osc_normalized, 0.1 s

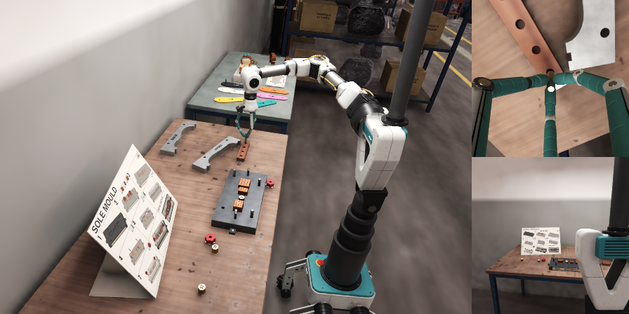R 514 -408 67, 0 0 -100, 37 -93 0, 6, tips 0 -9 198, 9 5 198, -9 5 199. Base. Camera 527 1080 900, 2 -84 -55, -100 -6 7

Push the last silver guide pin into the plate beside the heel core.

[0.006, 0.057, 0.043, 0.000, 0.000, 0.000, 1.00, 0.000, 0.000, 0.000, 0.000, 0.000, 0.000, 0.000, 0.000, 0.000, 0.000, 0.000, 0.000]
